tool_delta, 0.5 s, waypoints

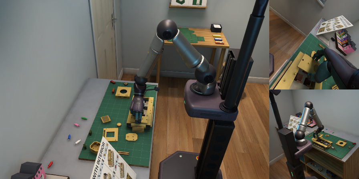R 30 920 998, -2 100 1, -16 1 -99, 52, tips 15 13 124, 23 80 125, 6 80 125, -10 43 56, -22 42 51. Base. Camera 1010, 0 58 82, 100 0 0

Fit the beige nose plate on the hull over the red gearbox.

R499501506501503498485t500510499i500494499m500497500r501499501l501499501 B499500500
